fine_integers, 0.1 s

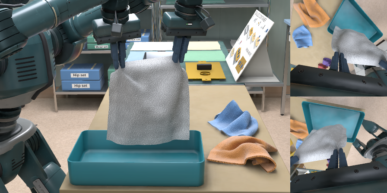R 397 -24 300, -10 25 -96, -75 -65 -9, 5. L 519 86 298, -24 13 -96, -73 -68 8, 5. Base. Camera 912 -1008 576, -39 86 -32, 91 40 -3
39711,-2390,29962,-26842,12052,2923,515,51883,8594,29827,-28235,12421,4284,516,0,0,0

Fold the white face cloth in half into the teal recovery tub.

39696,-2430,29980,-26858,12055,2928,677,51912,8613,29832,-28215,12434,4262,697,-1,17,1
